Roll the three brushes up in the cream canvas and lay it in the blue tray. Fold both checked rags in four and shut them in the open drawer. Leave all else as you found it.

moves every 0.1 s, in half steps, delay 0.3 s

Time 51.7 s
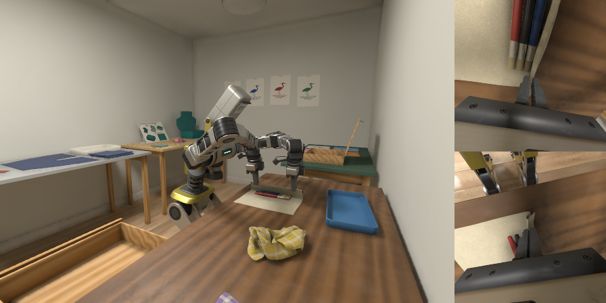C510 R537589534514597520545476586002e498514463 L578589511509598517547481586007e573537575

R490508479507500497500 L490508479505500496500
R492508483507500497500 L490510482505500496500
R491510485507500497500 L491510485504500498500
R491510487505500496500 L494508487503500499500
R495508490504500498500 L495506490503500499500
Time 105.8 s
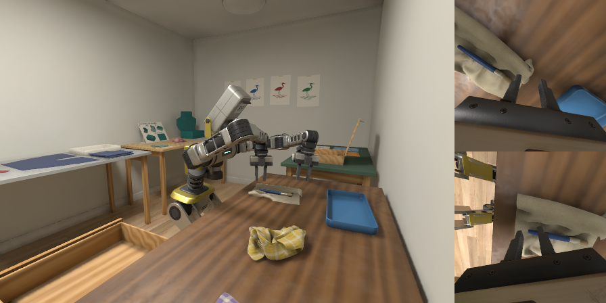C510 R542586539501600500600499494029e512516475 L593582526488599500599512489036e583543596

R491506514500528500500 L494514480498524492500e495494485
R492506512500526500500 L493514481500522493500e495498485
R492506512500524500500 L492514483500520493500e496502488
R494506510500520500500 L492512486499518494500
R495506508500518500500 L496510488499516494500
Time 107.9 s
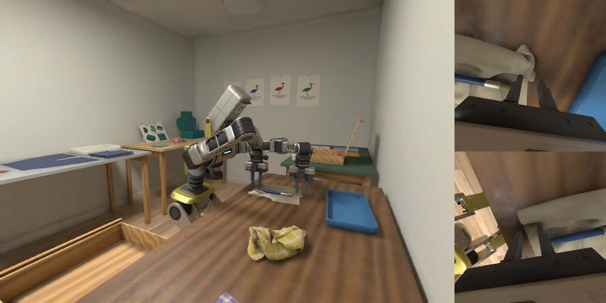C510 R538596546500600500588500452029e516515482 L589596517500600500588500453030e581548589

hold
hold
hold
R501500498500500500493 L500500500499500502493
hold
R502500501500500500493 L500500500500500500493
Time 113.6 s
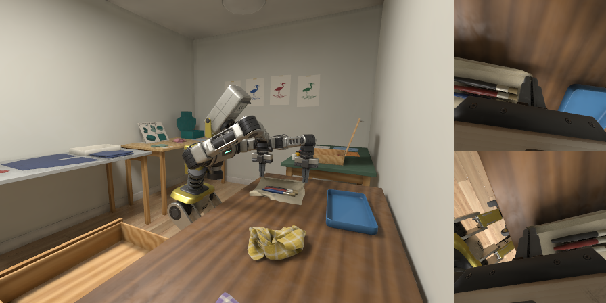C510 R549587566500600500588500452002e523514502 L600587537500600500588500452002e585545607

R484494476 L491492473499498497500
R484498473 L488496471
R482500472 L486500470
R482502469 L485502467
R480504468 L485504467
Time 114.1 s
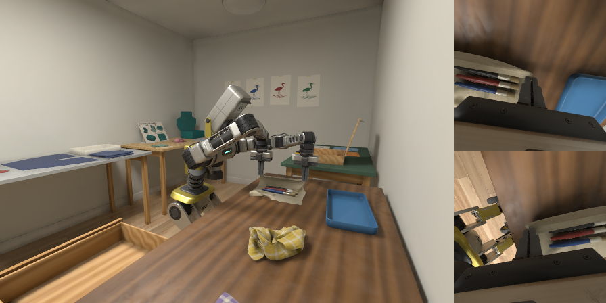C510 R546584560500600500588500453002e520512496 L597584531500600500588500453002e584543601

R480506468 L485506467
R482510472 L486510470
R484514473 L488514471498500499500
R484520473 L489520472
R484524476 L488522474
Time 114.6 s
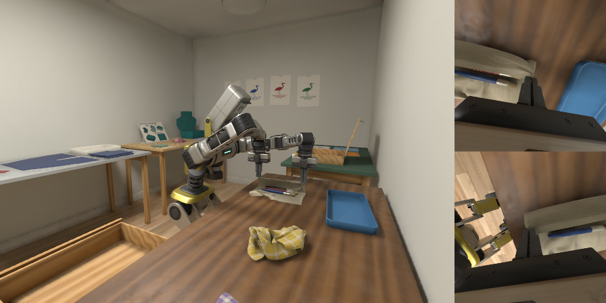C510 R542584552500600500588500453002e516511488 L593584523500600500588500453002e582543594

R485524479 L491522477
R486522481 L492522479
R487520483 L491522480e495502482
R488522485 L493520481
R489520488 L495518485
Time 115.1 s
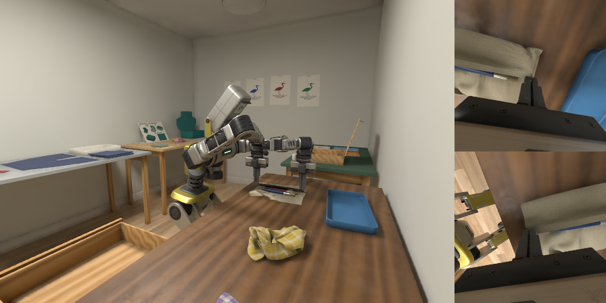C510 R538590545500600500588500453002e514513481 L589589516500600500588500453002e581545588

R492518490e496500495 L498518489
Re497498498 L500510493
R496504500
L501502498
hold
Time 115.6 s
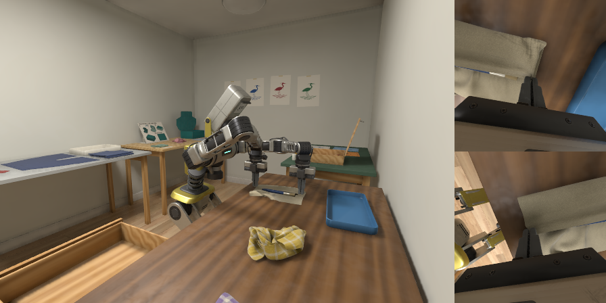C510 R536594542500600500588500453002e513514479 L587594513500600500588500453002e579547584

R496502500 L501502498
R493504493 L499504494
R491506487 L496506488
R491506485500502500500 L494506484
R491506485 L494506487
R494504491 L495506492
hold
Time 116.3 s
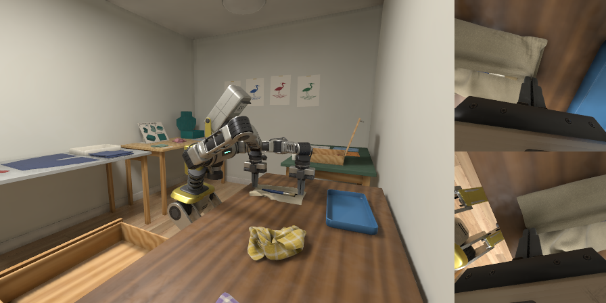C510 R536595540500600500588500453002e512514477 L587595512500600500588500453002e579547583

hold
hold
R498502499502500501520 L501502498500502500520
hold
hold
hold
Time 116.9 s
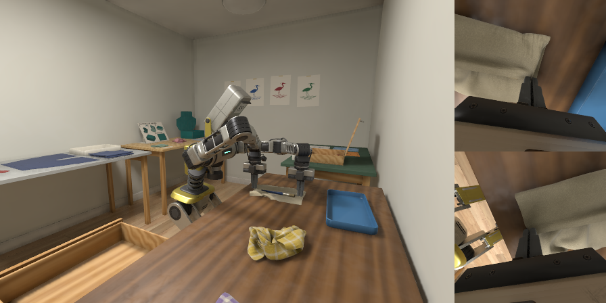C510 R535595538500600500588500452002e511514476 L585595510501600500588499453002e578548582

hold
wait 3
R500482500500500500507 L500480500500498500506
R498462499 L501462498
R496462495498500499500 L499462494
R496472491 L495472492
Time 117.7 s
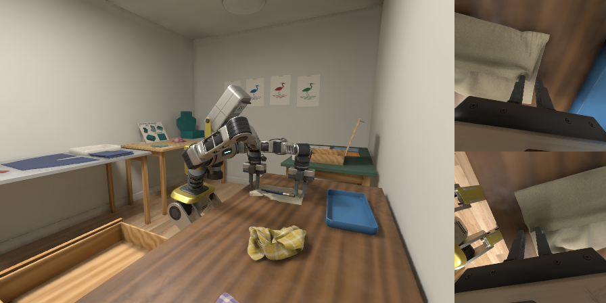C510 R534595538500600500588501452022e510514475 L586595510501600500588499452022e578548581

R494482480 L490482486
R492490469 L485490479
R488496455 L479496473
R487498446 L476498471
R488498445 L476498471
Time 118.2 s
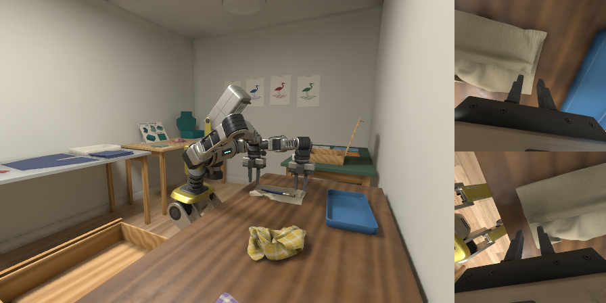C510 R534587536500600500588500452029e506511473 L585587508501600500588499453028e576544579

R489500450e459506467 L479498473
R495502471 L487500483
R498500492
hold
hold
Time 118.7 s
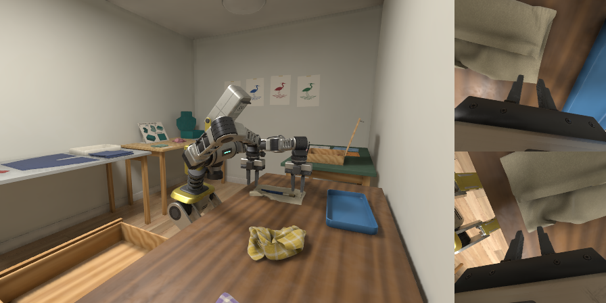C510 R530586522500600500588500452029e495514462 L578586500501600500588499453028e571543571

R501510498 L498510496
R502520497500502500500 L496520495501498503500
R503528495 L495528492501496503500
R503530495500504500500 L495530490500496500500
R503530495 L493532489e494506494
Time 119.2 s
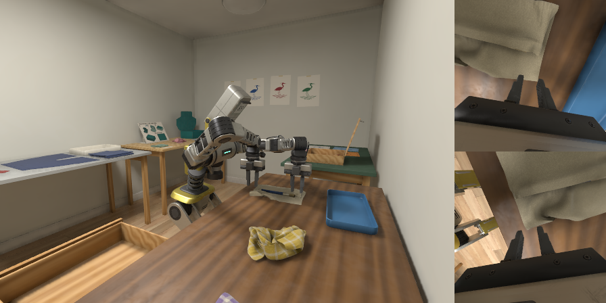C510 R530587521500600500588500452029e494514461 L578587499501600500588499453028e571544570

R503530495500504500500 L494532491500498500500e496508495
R503528495 L495528492500496500500
R502522497500502500500 L495522492
R501512498 L496512495
hold
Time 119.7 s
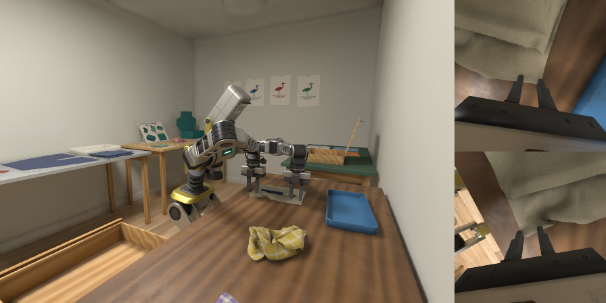C510 R531595520500600500586500449029e497518460 L576596497500600500589500455028e569547568

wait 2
R500502500 L500502500
hold
R500504500 L500504500
L500506500
hold
R500506500 L500508500
hold
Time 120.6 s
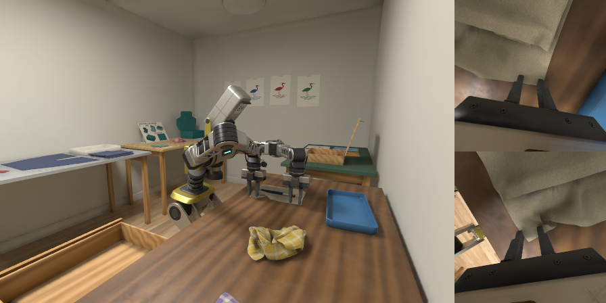C510 R531599519500600500586500449029e498519460 L575599496500600500590500456028e569549567

hold
R500506500500500500493 L500508500502500501493
L500506500
R501506498500500500493 L500506500499500502493
R501506498500500500493 L500506500499500502493
R501504498500500500493 L500508500502500501493
R500504500500500500494 L500508500502500501494
R500506500500500500496 L500508500500500500496
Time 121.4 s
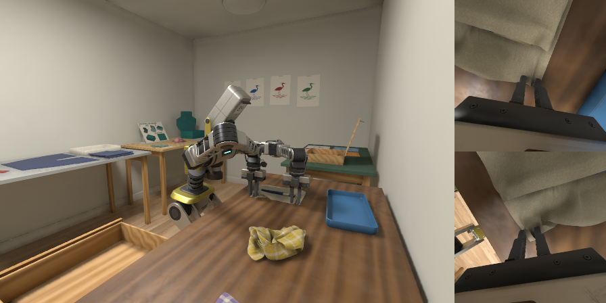C510 R531599519500600500586500449019e498519460 L575599496500600500590500456018e569549568

R500506500500500500497 L500506500500500500497
R498506499502500501497
L500508500502500501497
R498506499
R498506499499500502500
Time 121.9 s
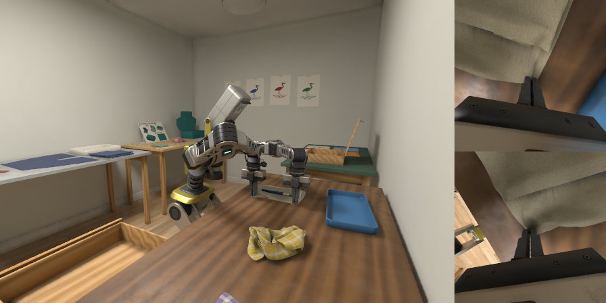C510 R531599519501600500586499449005e498519460 L575599496500600500590500456002e569549567

R498506499499500502497 L500508500500500500504
hold
hold
R498506499500500500504
hold
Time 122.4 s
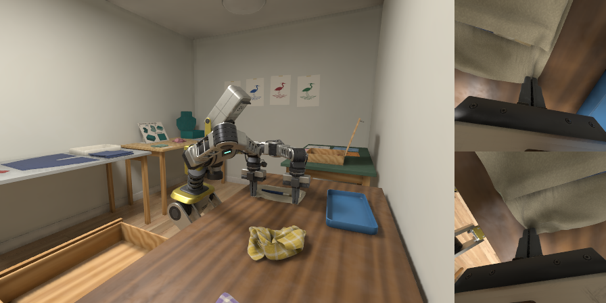C510 R531599519501600500586499449002e498519460 L576599496500600500590500457002e569549567

hold
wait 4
R498498499501498503500 L499500502502502501500
R498492499501494503500 L499492502502506501500
R500484500499494502500 L501484503499506502500
R502480501499496502500 L502480504497506501500
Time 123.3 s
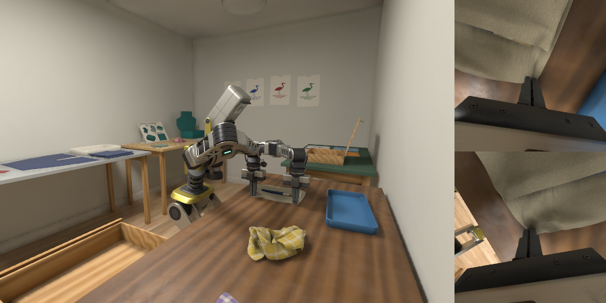C510 R531599519501600500586499449002e497519460 L575599496500600500590500457002e569549567

R503480507498498503500 L504478505
R502478508 L506478506497500501500
R502478511496500502500 L506478509496500502500
R506478513496500502500 L507476511496500502500
R508478514496500502500 L509478513496500502500
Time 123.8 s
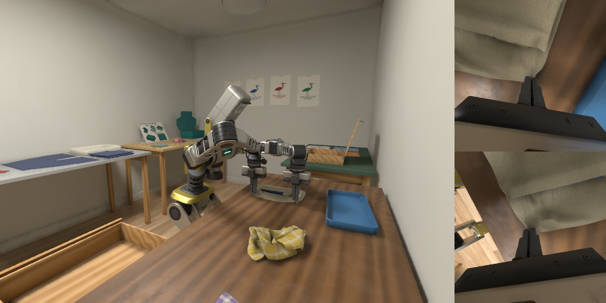C510 R531594520498600499588501452002e497518461 L576595497499600499588500452002e570547568

R506478516496500502500 L509480515496500502500
R508480517494500501500 L510480518496500502500
R510482518494500501500 L510480518495500504500
R512482519495500504500 L512482519495500504500
R512482522495500504500 L510482521493500503500
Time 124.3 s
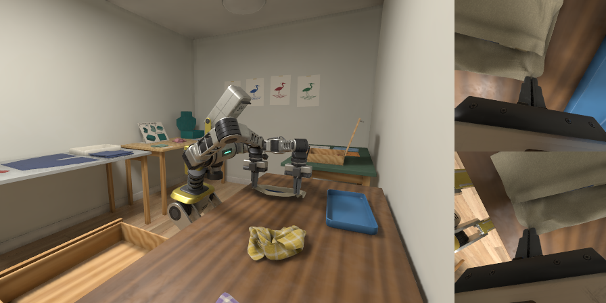C510 R533588523496600495588501452002e500514465 L578588500497600496588500453002e573545573

R511484524493500503500 L511482524493500503500
R513486525494500501500e518482535 L513486525495500504500e516492531
R514488523496500502500 L514488523495500504500
R512488522495500504500 L512488522494500501500
R511490524493500503500 L511492524494500501500
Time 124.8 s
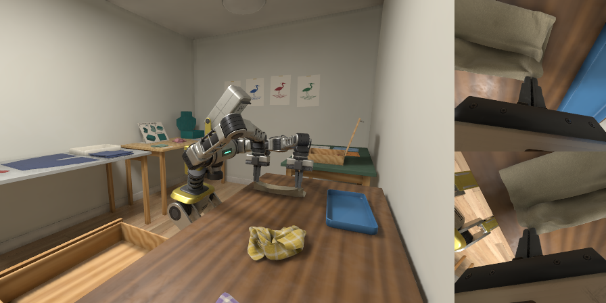C510 R536583529494599490588501452002e506511473 L581583506494599490588500453002e577544581

R511492524494500501500 L511494524495500504500
R512494522494500501500 L512494522495500504500
R513496520495500504500 L510494521496500502500
R510496521495500504500 L510494521496500502500
R510496521496500502500 L512496519496500502500
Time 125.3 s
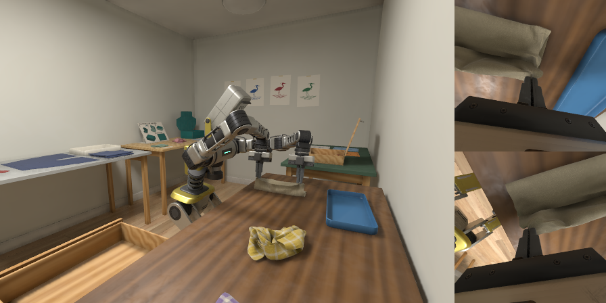C510 R539580536491598485588500452002e511508482 L585580512491598485588501453002e581544590

R510496518497500501500 L510498518496500502500
R510498518497500501500 L510498518496500502500
R508498517496500502500 L508498517496500502500
R508498514496500502500 L508498514496500502500
L505500508
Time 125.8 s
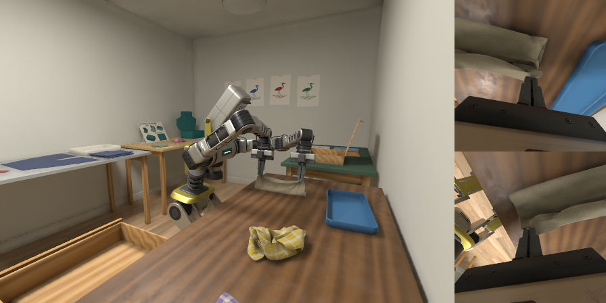C510 R543579541489597481588501452002e515508490 L588579518489598481588501453002e583545597

hold
R500502500
hold
hold
hold
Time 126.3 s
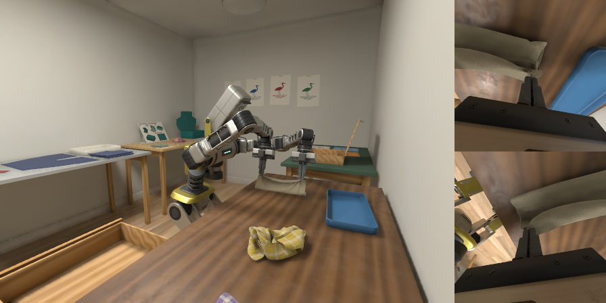C510 R544578544487597478588501452002e517508494 L589579520487597479588501453002e584546600

R500498504 L503498502
R499496509497500501500 L506496506498500499500
R500496514 L508496510497500501500
R500496514 L508496510497500501500
R500496514497498501500 L511496509497500501500
R500496514 L509496508
